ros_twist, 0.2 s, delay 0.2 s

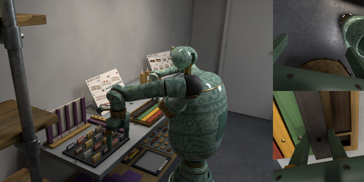R 494 -395 62, -7 0 -100, 100 2 -7, 34. L 176 563 275, 0 1 -100, 0 -100 -1, 110. Base. Camera -361 1289 839, 49 -80 -35, -85 -53 0

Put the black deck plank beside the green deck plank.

right_twist: {linear: {x: -0.003, y: -0.006, z: 0.002}, angular: {x: 0.00, y: 0.00, z: 0.00}}
right_gripper: {position: 0.024}
left_twist: {linear: {x: 0.000, y: 0.000, z: 0.000}, angular: {x: 0.00, y: 0.00, z: 0.00}}
left_gripper: {position: 0.110}
cmd_vel: {linear: {x: 0.000, y: 0.000}, angular: {z: 0.00}}
